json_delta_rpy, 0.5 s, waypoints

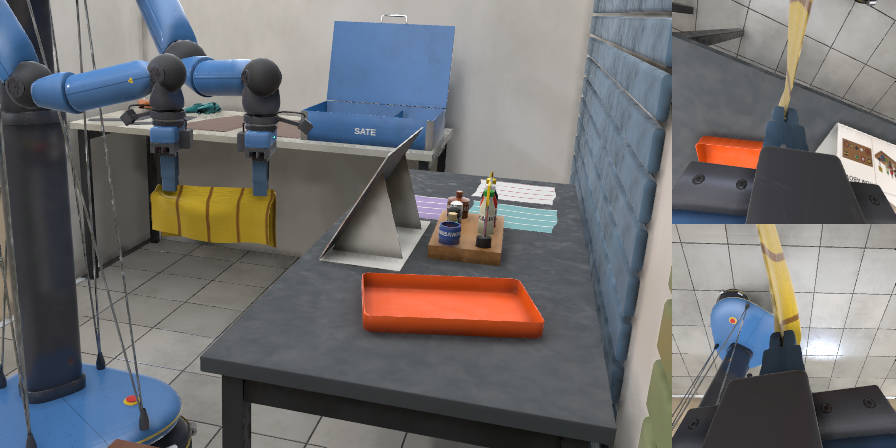R 513 47 208, 0 0 -100, 69 -72 0, 2. L 647 175 208, 0 0 -100, -69 72 0, 2. Base. Camera 1779 -669 568, -70 65 -29, 67 74 4

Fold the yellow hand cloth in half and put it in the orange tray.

{"right": {"position": {"x": 1.1, "y": -0.4, "z": -0.8}, "rotation": {"roll": -0.1, "pitch": 0.2, "yaw": -0.1}, "grip": 0.01}, "left": {"position": {"x": 1.5, "y": 0.2, "z": -0.9}, "rotation": {"roll": 0.1, "pitch": 0.0, "yaw": 0.0}, "grip": 0.01}, "base": {"forward": 59.6, "left": 19.1, "turn_left": -0.1}}
